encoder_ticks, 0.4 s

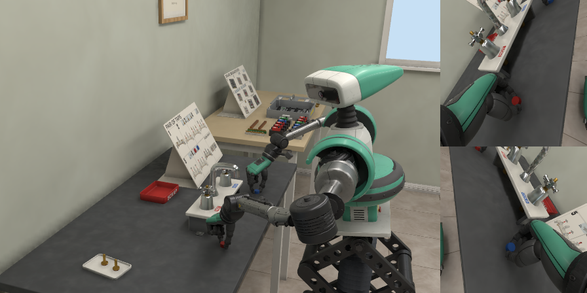R joints 76 89 -88 133 73 -38 3, 389 -219 15, 1 0 -100, 71 71 1, 9, tips 16 30 124, 15 62 126, 6 45 64, -10 42 58, -22 41 52. L joints 77 89 -90 133 73 -37 2, 390 221 15, 1 -1 -100, -71 70 -1, 9, tips 15 -30 124, 15 -63 125, 6 -45 64, -10 -42 57, -22 -41 52. Torso joints 219. Base. Camera -2 1510 812, 29 -90 -33, -95 -31 2
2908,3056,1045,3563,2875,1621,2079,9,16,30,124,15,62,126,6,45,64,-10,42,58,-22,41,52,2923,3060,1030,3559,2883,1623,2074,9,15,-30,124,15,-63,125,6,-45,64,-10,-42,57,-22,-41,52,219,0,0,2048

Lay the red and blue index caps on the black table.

2907,3056,1044,3563,2875,1617,2081,10,16,28,124,15,63,126,6,45,64,-10,41,58,-21,41,52,2924,3058,1031,3559,2885,1617,2075,10,15,-29,124,15,-64,125,6,-45,64,-10,-42,57,-21,-40,53,218,0,0,2048
